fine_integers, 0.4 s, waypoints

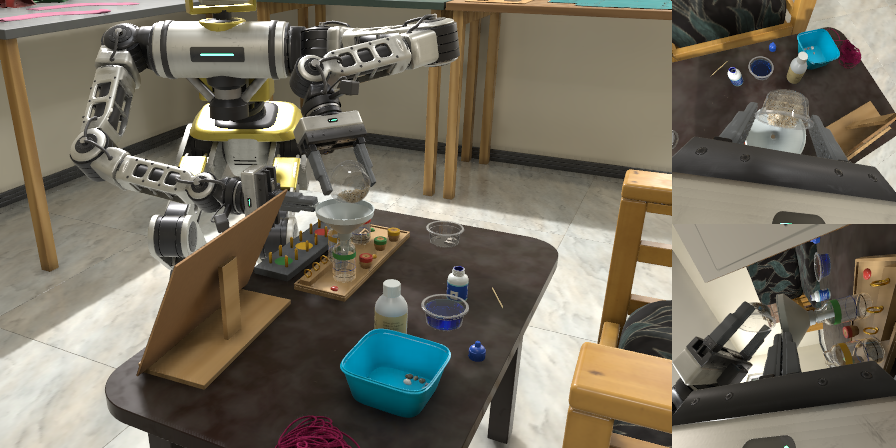R 485 234 141, 31 95 3, -1 4 -100, 0. L 520 304 194, 58 36 -73, 53 -85 1, 72. Base. Camera 1608 360 586, -92 -7 -39, -7 100 -1
48536,23440,14140,-15217,2607,-2331,39,52033,30412,19394,-26464,-7545,-10493,7173,0,0,0

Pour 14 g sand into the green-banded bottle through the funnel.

48551,23433,14173,-15214,2606,-2333,32,51839,30413,19472,-25964,-7396,-11293,6744,0,0,6
